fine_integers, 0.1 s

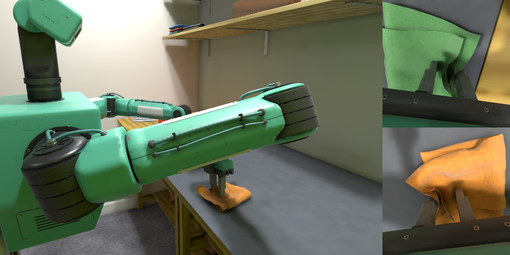R 523 -29 14, 1 -6 -100, 11 -99 6, 31. L 551 289 14, -1 -6 -100, 14 99 -6, 30. Base. Camera 60 -707 443, 46 85 -25, 88 -47 0
52315,-2885,1387,30767,1632,155,3084,55093,28948,1393,-2176,-31300,992,3045,0,0,0

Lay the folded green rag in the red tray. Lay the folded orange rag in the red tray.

52390,-3417,1046,30716,1624,100,2657,55016,28425,1055,-2164,-31268,1113,2636,0,-10,0
